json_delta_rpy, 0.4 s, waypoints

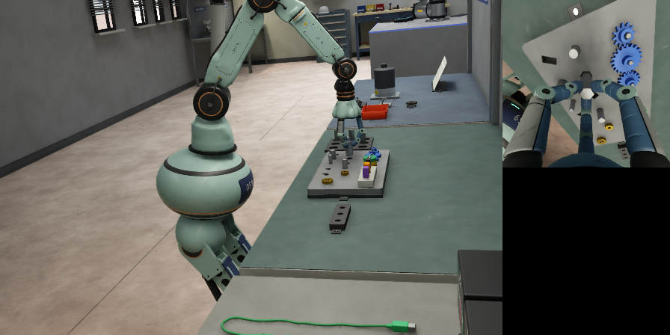R 406 97 65, -1 0 -100, 63 -78 -1, 15, tips 0 -15 146, 14 8 146, -14 8 146. Base. Camera 627 -1763 572, -28 92 -29, 96 26 -11

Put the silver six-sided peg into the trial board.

{"arm": {"position": {"x": 0.0, "y": 0.0, "z": -7.0}, "rotation": {"roll": 0.0, "pitch": 0.0, "yaw": 2.3}, "grip": 0.01, "thumb": {"thumb_x": 0.0, "thumb_y": 10.9, "thumb_z": -5.5}, "index": {"index_x": -14.1, "index_y": -8.6, "index_z": -7.4}, "middle": {"middle_x": 13.1, "middle_y": -8.4, "middle_z": -7.8}}, "base": {"forward": 0.0, "left": -0.1, "turn_left": 0.0}}
